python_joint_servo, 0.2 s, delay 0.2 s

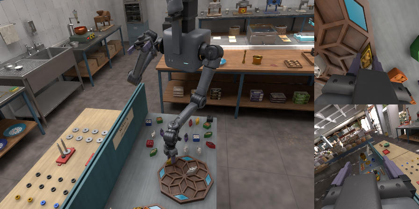R joints 55 1 -34 130 -2 -95 45, 502 -1 775, 95 30 -8, 27 -93 -26, 94. L joints 19 -5 -4 63 22 -81 -36, 525 205 43, 0 0 -100, -35 -94 0, 35. Torso joints 603. Base. Camera 1296 796 1143, -63 -55 -55, -61 79 -8
right.servo_j([0.968, 0.020, -0.594, 2.269, -0.027, -1.661, 0.785])
right.gripper.move(0.094)
left.servo_j([0.325, -0.086, -0.075, 1.094, 0.381, -1.416, -0.633])
left.gripper.move(0.035)
torso.move(0.603)
base.move(0.000, 0.000, 0.000)

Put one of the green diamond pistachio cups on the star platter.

left.servo_j([0.314, -0.073, -0.100, 1.157, 0.396, -1.471, -0.632])
